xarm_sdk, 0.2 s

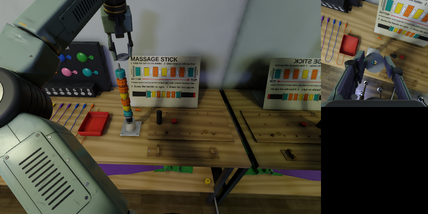R 749 264 401, 28 15 -95, 43 -90 -1, 42. Base. Head 11 42. Camera 238 17 623, 73 15 -67, 20 -98 0
arm.set_servo_cartesian([749.2, 264.4, 401.4, -179.2, -18.3, 25.4])
arm.set_gripper_position(300)
base.move(0.0, 0.0, 0.0)
head.move(11.5, 41.7)

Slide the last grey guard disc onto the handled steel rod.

arm.set_servo_cartesian([732.3, 277.3, 402.4, -179.1, -17.8, 23.4])
arm.set_gripper_position(268)
base.move(-0.1, 0.0, 0.0)
head.move(11.4, 41.7)
